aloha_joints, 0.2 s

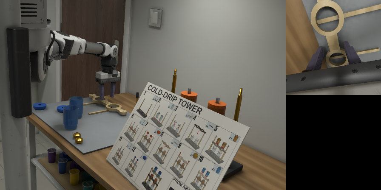R joints -43 89 108 38 76 79 -71, 876 293 63, 0 0 -100, -98 22 0, 50. Torso joints 682. Base. Camera -218 -710 548, 77 56 -30, 60 -79 8
[-0.747, 1.561, 1.881, 0.658, 1.326, 1.375, -1.240, 0.45, 0.682, 0.000, 0.000, 0.000]

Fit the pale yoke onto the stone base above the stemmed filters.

[-0.725, 1.522, 1.888, 0.611, 1.333, 1.354, -1.215, 0.45, 0.682, 0.000, 0.000, 0.000]
